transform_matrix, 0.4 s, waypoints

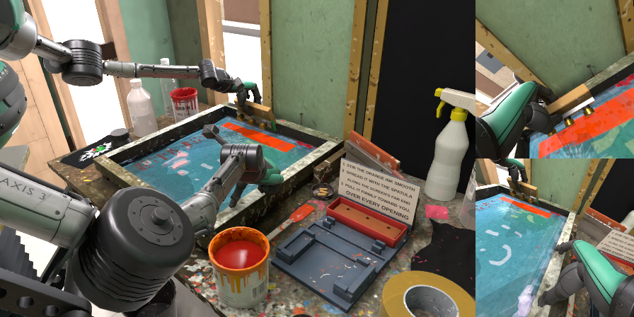R 486 114 85, -17 34 -92, 88 47 1, 96, tips 15 -12 123, 23 106 124, 6 106 125, -10 40 66, -22 39 60. L 627 503 112, 25 9 -96, -86 -44 -27, 12, tips 15 -33 123, 24 -60 126, 6 -60 125, -10 -43 56, -22 -42 51. Base. Camera 277 -567 597, 22 83 -51, 95 -30 -7
right matrix: -0.441 0.881 -0.169 0.486 0.812 0.472 0.342 0.114 0.382 0.013 -0.924 0.085; gripper: 0.096; thumb: 0.015 -0.012 0.123; index: 0.023 0.106 0.124; middle: 0.006 0.106 0.125; ring: -0.010 0.040 0.066; little: -0.022 0.039 0.060
left matrix: 0.452 -0.855 0.254 0.627 -0.891 -0.445 0.088 0.503 0.037 -0.266 -0.963 0.112; gripper: 0.012; thumb: 0.015 -0.033 0.123; index: 0.024 -0.060 0.126; middle: 0.006 -0.060 0.125; ring: -0.010 -0.043 0.056; little: -0.022 -0.042 0.051
base: 0.000 0.000 0.000

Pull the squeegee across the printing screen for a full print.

right matrix: -0.431 0.881 -0.196 0.484 0.818 0.473 0.328 0.113 0.382 -0.019 -0.924 0.077; index: 0.023 0.106 0.125; middle: 0.003 0.109 0.125; ring: -0.010 0.040 0.067; little: -0.021 0.039 0.060
left matrix: 0.451 -0.856 0.254 0.628 -0.892 -0.444 0.089 0.503 0.037 -0.266 -0.963 0.112; gripper: 0.000; thumb: 0.023 -0.080 0.093; index: 0.019 -0.034 0.112; middle: 0.005 -0.036 0.110
